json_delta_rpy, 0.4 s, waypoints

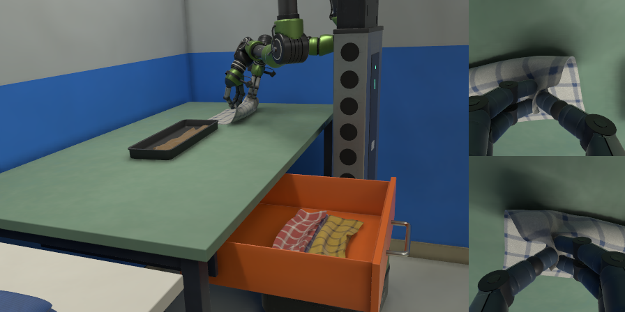R 409 -177 879, 21 19 -96, -48 87 7, 0, tips 0 2 142, 12 15 146, -12 15 145. L 382 63 879, 25 -14 -96, 26 96 -7, 0, tips 0 -2 142, 12 -18 145, -12 -18 146. Base. Camera -527 1688 1204, 47 -84 -28, -88 -47 -5

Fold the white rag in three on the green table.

{"right": {"position": {"x": -8.8, "y": -3.8, "z": -9.4}, "rotation": {"roll": -1.6, "pitch": 2.1, "yaw": -1.2}, "thumb": {"thumb_x": 0.0, "thumb_y": 12.8, "thumb_z": -7.9}, "index": {"index_x": 0.0, "index_y": -12.8, "index_z": -4.7}, "middle": {"middle_x": 0.0, "middle_y": -12.7, "middle_z": -4.6}}, "left": {"position": {"x": -8.0, "y": -3.2, "z": -9.1}, "rotation": {"roll": 1.0, "pitch": 2.7, "yaw": 0.0}, "thumb": {"thumb_x": 0.0, "thumb_y": -11.5, "thumb_z": -6.7}, "index": {"index_x": 0.0, "index_y": 13.0, "index_z": -4.6}, "middle": {"middle_x": 0.0, "middle_y": 12.8, "middle_z": -5.2}}, "base": {"forward": 0.3, "left": -0.2, "turn_left": 0.0}}
